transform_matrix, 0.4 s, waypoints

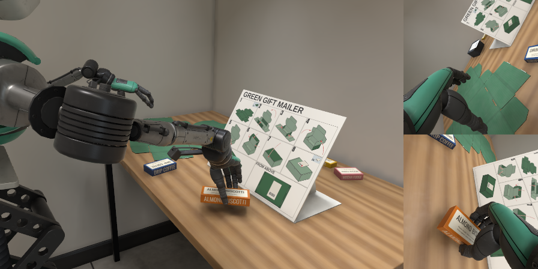R 528 -335 830, 16 -17 -97, 67 75 -2, 47, tips 15 13 125, 21 74 125, 4 75 125, -13 75 122, -28 90 109. L 533 211 951, 37 5 -93, -79 55 -28, 96, tips 15 12 123, 21 -106 124, 4 -106 125, -13 -107 122, -28 -104 102. Base. Camera 10 -922 1265, 56 76 -32, 81 -59 1
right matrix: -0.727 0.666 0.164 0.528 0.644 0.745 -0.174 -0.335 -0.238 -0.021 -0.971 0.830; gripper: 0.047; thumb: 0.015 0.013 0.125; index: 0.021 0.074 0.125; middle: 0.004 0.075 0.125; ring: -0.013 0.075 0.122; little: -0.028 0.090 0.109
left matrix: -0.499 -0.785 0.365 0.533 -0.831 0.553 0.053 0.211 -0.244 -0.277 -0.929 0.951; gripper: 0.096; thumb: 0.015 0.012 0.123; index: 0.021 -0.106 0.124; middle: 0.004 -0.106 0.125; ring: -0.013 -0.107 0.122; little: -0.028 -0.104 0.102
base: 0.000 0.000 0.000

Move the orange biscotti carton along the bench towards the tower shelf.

right matrix: -0.846 0.496 0.194 0.521 0.480 0.868 -0.126 -0.362 -0.231 -0.014 -0.973 0.804; gripper: 0.032; thumb: 0.015 0.026 0.123; index: 0.021 0.066 0.124; middle: 0.004 0.071 0.124; ring: -0.012 0.074 0.121
left matrix: -0.499 -0.786 0.365 0.533 -0.831 0.553 0.053 0.211 -0.244 -0.277 -0.929 0.951
